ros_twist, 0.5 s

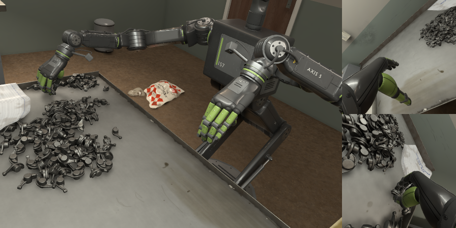R 654 -427 19, 9 -19 -98, 88 47 -1, 14, tips 15 33 124, 22 61 126, 4 62 125, -12 56 122, -28 57 109. L 499 293 224, 0 0 -100, -100 0 0, 96, tips 15 12 123, 21 -106 124, 4 -106 125, -13 -107 122, -28 -104 102. Camera 1023 650 609, -60 -61 -51, -76 63 14

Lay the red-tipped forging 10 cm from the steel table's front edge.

right_twist: {linear: {x: -0.005, y: 0.023, z: 0.081}, angular: {x: 0.00, y: 0.00, z: 0.00}}
right_gripper: {position: 0.000}
right_thumb: {thumb_x: 0.000, thumb_y: -0.007, thumb_z: 0.003}
right_index: {index_x: 0.000, index_y: 0.003, index_z: 0.000}
right_middle: {middle_x: 0.000, middle_y: 0.000, middle_z: 0.000}
right_ring: {ring_x: 0.000, ring_y: 0.000, ring_z: 0.000}
right_little: {little_x: 0.000, little_y: 0.000, little_z: 0.000}
left_twist: {linear: {x: 0.000, y: 0.000, z: 0.000}, angular: {x: 0.00, y: 0.00, z: 0.00}}
left_gripper: {position: 0.096}
left_thumb: {thumb_x: 0.000, thumb_y: 0.000, thumb_z: 0.000}
left_index: {index_x: 0.000, index_y: 0.000, index_z: 0.000}
left_middle: {middle_x: 0.000, middle_y: 0.000, middle_z: 0.000}
left_ring: {ring_x: 0.000, ring_y: 0.000, ring_z: 0.000}
left_little: {little_x: 0.000, little_y: 0.000, little_z: 0.000}
